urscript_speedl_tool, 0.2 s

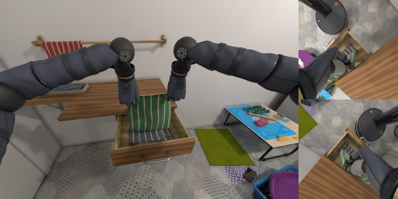R 109 265 455, -18 66 73, 15 75 -64, 0, tips 14 39 125, 21 48 125, 6 48 126, -12 47 122, -28 49 109. L -98 265 422, -5 66 75, -4 -75 66, 0, tips 16 -42 125, 21 -53 126, 4 -46 125, -13 -47 122, -28 -49 109. Base. Head 0 33. Camera 1218, 0 54 84, 100 0 0

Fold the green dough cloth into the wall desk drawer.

speedl(in_tool([-0.003, 0.065, -0.005, -0.04, 0.02, -0.03]), a=5) # right
rq_move(255) # right
set_thumb([0.000, 0.000, 0.000]) # right
set_index([0.000, 0.000, 0.000]) # right
set_middle([0.000, 0.000, 0.000]) # right
set_ring([0.000, 0.000, 0.000]) # right
set_little([0.000, 0.000, 0.000]) # right
speedl(in_tool([-0.006, -0.063, -0.001, 0.02, 0.01, 0.02]), a=5) # left
rq_move(255) # left
set_thumb([0.000, 0.000, 0.000]) # left
set_index([0.000, 0.000, 0.000]) # left
set_middle([0.000, 0.000, 0.000]) # left
set_ring([0.000, 0.000, 0.000]) # left
set_little([0.000, 0.000, 0.000]) # left
set_base([0.000, 0.000, 0.00])
set_head([0.00, 0.00])
